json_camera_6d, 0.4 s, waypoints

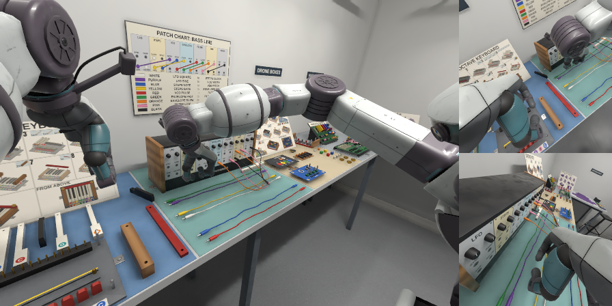R -116 95 731, -25 87 42, 74 -10 66, 8, tips 24 38 133, 26 78 135, 9 55 92. L -228 58 392, 18 94 27, 50 15 -85, 8, tips 24 -38 133, 26 -79 135, 9 -55 93. Base. Camera 450, 7 -93 -36
{"right": {"position": [-0.116, 0.095, 0.731], "rotation": [-0.620, -0.479, 0.621, 0.743, -0.105, 0.661], "gripper": 0.008, "thumb": [0.024, 0.038, 0.133], "index": [0.026, 0.078, 0.135], "middle": [0.009, 0.055, 0.092]}, "left": {"position": [-0.228, 0.058, 0.392], "rotation": [0.844, -0.291, 0.450, 0.505, 0.149, -0.850], "gripper": 0.008, "thumb": [0.024, -0.038, 0.133], "index": [0.026, -0.079, 0.135], "middle": [0.009, -0.055, 0.093]}, "base": [0.000, 0.000, 0.000]}

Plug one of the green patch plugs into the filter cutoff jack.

{"right": {"position": [-0.149, 0.143, 0.726], "rotation": [-0.623, -0.477, 0.620, 0.739, -0.099, 0.667], "gripper": 0.008, "thumb": [0.023, 0.038, 0.133], "index": [0.026, 0.078, 0.135], "middle": [0.009, 0.055, 0.093]}, "left": {"position": [-0.228, 0.058, 0.392], "rotation": [0.844, -0.293, 0.450, 0.505, 0.149, -0.850], "gripper": 0.008, "thumb": [0.024, -0.038, 0.133], "index": [0.026, -0.079, 0.135], "middle": [0.009, -0.055, 0.093]}, "base": [0.000, 0.000, 0.000]}
